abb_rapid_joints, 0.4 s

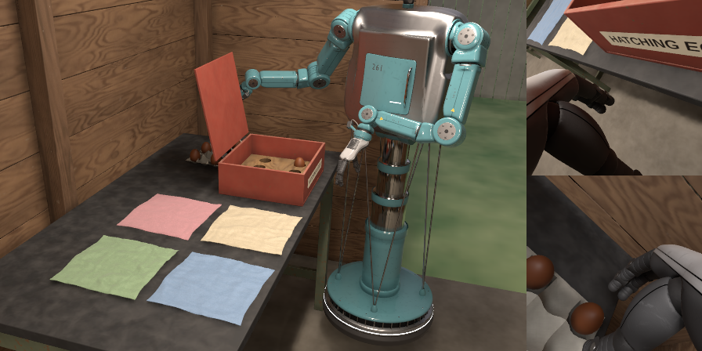R joints -21 32 47 84 22 -58 29, 206 -708 899, 0 1 -100, 40 -92 0, 62, tips 15 8 125, 21 86 125, 4 85 126. L joints 23 9 -82 103 -9 -92 82, 270 -30 863, -10 0 -99, -99 0 10, 96, tips 15 12 123, 21 -106 124, 4 -106 125. Torso joints 445. Base. Camera 1791 937 1618, -68 -62 -39, -68 74 1
T_ROB_R: MoveAbsJ [-21.0,32.1,47.2,84.4,21.7,-57.5,29.4], vmax, fine, tool0;
T_ROB_R: g_MoveTo 62.1;
T_ROB_R: Set_thumb [14.8,8.5,124.8];
T_ROB_R: Set_index [21.5,85.8,125.5];
T_ROB_R: Set_middle [3.7,85.4,125.5];
T_ROB_L: MoveAbsJ [23.1,9.4,-81.9,102.9,-9.0,-92.3,81.5], vmax, fine, tool0;
T_ROB_L: g_MoveTo 96.0;
T_ROB_L: Set_thumb [15.1,11.9,123.1];
T_ROB_L: Set_index [21.2,-105.6,124.3];
T_ROB_L: Set_middle [4.1,-106.2,125.3];
Set_torso [445.3];
Set_base [0.0,0.0,0.0];

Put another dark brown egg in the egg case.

T_ROB_R: MoveAbsJ [-15.4,32.5,44.4,73.8,17.4,-51.4,31.1], vmax, fine, tool0;
T_ROB_R: g_MoveTo 62.3;
T_ROB_R: Set_thumb [14.8,8.7,124.8];
T_ROB_R: Set_index [21.5,86.0,125.5];
T_ROB_R: Set_middle [3.8,84.9,125.5];
T_ROB_L: MoveAbsJ [23.1,9.3,-81.9,102.8,-9.0,-92.3,81.5], vmax, fine, tool0;
Set_base [0.1,0.0,0.0];
